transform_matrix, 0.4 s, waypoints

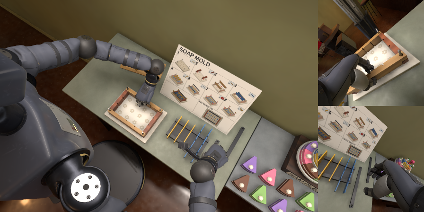R 440 -371 200, 0 0 -100, 100 0 0, 36, tips 15 21 125, 21 73 125, 4 72 125, -12 73 122, -27 75 109. L 434 41 59, 2 -3 -100, 98 22 1, 13, tips 15 -31 125, 24 -59 125, 7 -58 125, -10 -43 56, -22 -42 51. Base. Camera 200 -334 1054, 25 28 -93, 75 -66 1
right matrix: 0.000 1.000 0.000 0.440 1.000 0.000 0.000 -0.371 0.000 0.000 -1.000 0.200; gripper: 0.036; thumb: 0.015 0.021 0.125; index: 0.021 0.073 0.125; middle: 0.004 0.072 0.125; ring: -0.012 0.073 0.122; little: -0.027 0.075 0.109
left matrix: -0.216 0.976 0.017 0.434 0.976 0.216 -0.027 0.041 -0.030 0.011 -0.999 0.059; gripper: 0.013; thumb: 0.015 -0.031 0.125; index: 0.024 -0.059 0.125; middle: 0.007 -0.058 0.125; ring: -0.010 -0.043 0.056; little: -0.022 -0.042 0.051
base: 0.000 0.000 0.000

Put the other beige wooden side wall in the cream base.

right matrix: 0.000 1.000 0.000 0.440 1.000 0.000 0.000 -0.371 0.000 0.000 -1.000 0.199; middle: 0.004 0.073 0.125
left matrix: -0.217 0.976 0.018 0.434 0.976 0.217 -0.026 0.041 -0.029 0.012 -1.000 0.052; gripper: 0.000; thumb: 0.016 -0.049 0.119; index: 0.022 -0.051 0.123; middle: 0.006 -0.048 0.120; ring: -0.010 -0.044 0.055; little: -0.021 -0.041 0.052
